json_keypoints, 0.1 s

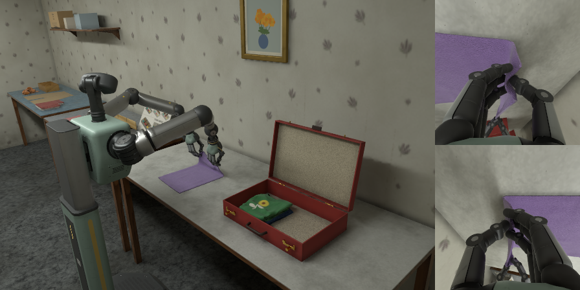R 664 -98 104, 25 16 -96, -97 10 -23, 0, tips 0 -5 143, 23 2 145, 0 13 149, -23 1 145. L 683 106 91, 18 -24 -95, 98 0 19, 3, tips 0 12 144, 23 0 145, 0 -9 148, -23 -2 145. Base. Camera -530 -1569 949, 59 72 -36, 76 -65 -6
{"right": {"points": [634.2, -116.6, 218.8, 673.5, -98.7, 106.4, 653.9, -96.7, 101.6], "thumb": [0.0, -4.9, 142.9], "index": [23.0, 1.7, 144.7], "middle": [0.0, 13.1, 148.6], "ring": [-23.0, 1.4, 144.6]}, "left": {"points": [661.2, 134.6, 205.6, 694.5, 105.8, 93.4, 671.7, 105.9, 89.0], "thumb": [0.0, 12.1, 143.7], "index": [23.0, -0.3, 144.6], "middle": [0.0, -8.7, 147.6], "ring": [-23.0, -1.6, 145.0]}, "base": [0.0, 0.0, 0.000]}

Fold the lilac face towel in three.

{"right": {"points": [611.4, -112.7, 208.4, 653.6, -96.6, 96.8, 634.2, -94.7, 91.5], "thumb": [0.0, 1.2, 140.4], "index": [23.0, 2.4, 144.7], "middle": [0.0, 1.7, 144.0], "ring": [-23.0, 1.3, 144.7]}, "left": {"points": [646.6, 134.0, 198.8, 679.1, 106.2, 86.2, 659.4, 106.3, 82.3], "thumb": [0.0, 4.9, 140.6], "index": [23.0, 0.0, 144.5], "middle": [0.0, 1.2, 143.7], "ring": [-23.0, 0.2, 144.2]}}
